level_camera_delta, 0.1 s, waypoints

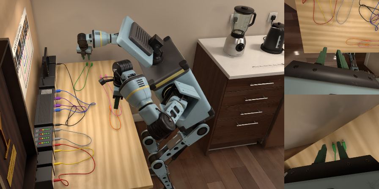R -393 1125 1986, 4 94 34, 100 0 -10, 34. L -86 863 1084, -14 99 0, 0 0 100, 31. Base. Camera 1184, 3 59 80, 100 -5 0

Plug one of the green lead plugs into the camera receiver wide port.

R502504496501500506488 L499500500 B500500500
